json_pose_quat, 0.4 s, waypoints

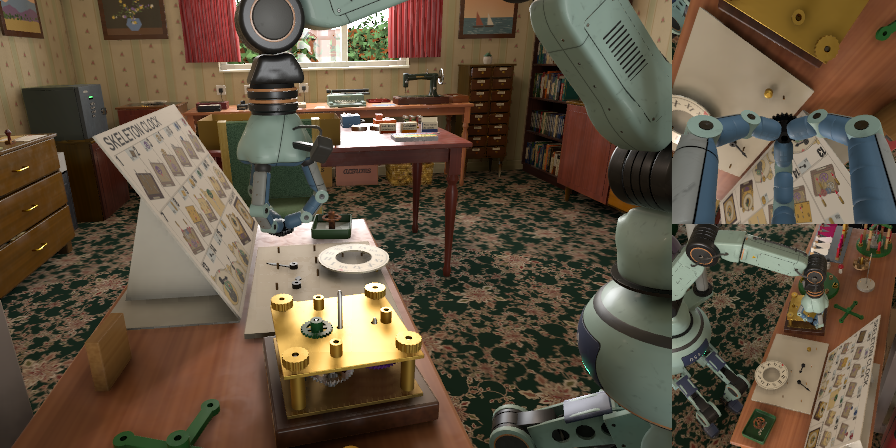R 464 290 150, 0 1 -100, 86 51 0, 8, tips 0 -12 131, 11 6 132, -11 6 132. Base. Camera 200 816 360, 32 -89 -33, -94 -33 -2
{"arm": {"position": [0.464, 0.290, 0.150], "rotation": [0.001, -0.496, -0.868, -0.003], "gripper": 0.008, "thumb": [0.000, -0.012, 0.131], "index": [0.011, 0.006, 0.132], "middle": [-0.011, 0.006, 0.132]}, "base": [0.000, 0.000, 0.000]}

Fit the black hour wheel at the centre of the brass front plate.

{"arm": {"position": [0.353, 0.382, 0.135], "rotation": [0.005, -0.488, -0.873, 0.000], "gripper": 0.000, "thumb": [0.000, -0.007, 0.129], "index": [0.003, 0.002, 0.127], "middle": [-0.004, 0.002, 0.127]}}
